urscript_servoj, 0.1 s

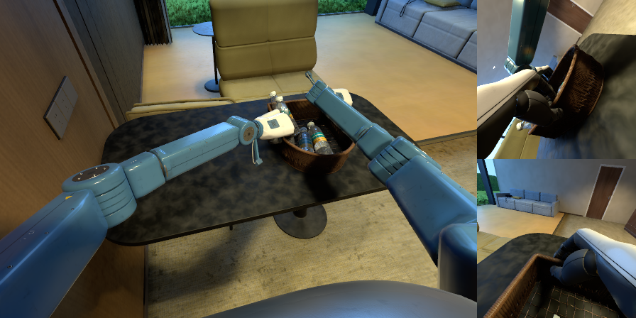R joints 55 34 -45 45 0 -67 116, 984 -684 851, 49 -18 -86, -5 -98 18, 0, tips 22 63 174, 29 85 177, 5 83 178, -17 82 172, -39 83 155. L joints 65 -4 -85 56 76 -17 -40, 825 -378 855, 46 -33 -83, -2 93 -38, 2, tips 21 -60 175, 29 -80 178, 6 -87 177, -18 -94 172, -39 -82 155. Torso joints 401. Camera 140 -25 1515, 68 -17 -72, -25 -97 0
servoj([0.9660, 0.5938, -0.7811, 0.7872, -0.0011, -1.1652, 2.0179]) # right
rq_move(255) # right
set_thumb([0.022, 0.063, 0.174]) # right
set_index([0.029, 0.085, 0.177]) # right
set_middle([0.005, 0.083, 0.178]) # right
set_ring([-0.017, 0.082, 0.172]) # right
set_little([-0.039, 0.083, 0.155]) # right
servoj([1.1269, -0.0763, -1.4800, 0.9835, 1.3317, -0.3042, -0.7069]) # left
rq_move(251) # left
set_thumb([0.021, -0.060, 0.175]) # left
set_index([0.029, -0.080, 0.178]) # left
set_middle([0.006, -0.087, 0.177]) # left
set_ring([-0.018, -0.094, 0.172]) # left
set_little([-0.039, -0.082, 0.155]) # left
set_torso([0.401])

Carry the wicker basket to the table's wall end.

servoj([0.9667, 0.5995, -0.7772, 0.8049, 0.0004, -1.1806, 2.0153]) # right
set_thumb([0.025, 0.089, 0.163]) # right
set_index([0.029, 0.071, 0.172]) # right
set_middle([0.006, 0.074, 0.174]) # right
set_ring([-0.017, 0.079, 0.171]) # right
set_little([-0.039, 0.082, 0.154]) # right
servoj([1.1288, -0.0676, -1.4752, 1.0006, 1.3194, -0.2995, -0.6943]) # left
rq_move(255) # left
set_thumb([0.025, -0.088, 0.163]) # left
set_index([0.028, -0.061, 0.171]) # left
set_middle([0.006, -0.080, 0.175]) # left
set_ring([-0.018, -0.090, 0.171]) # left
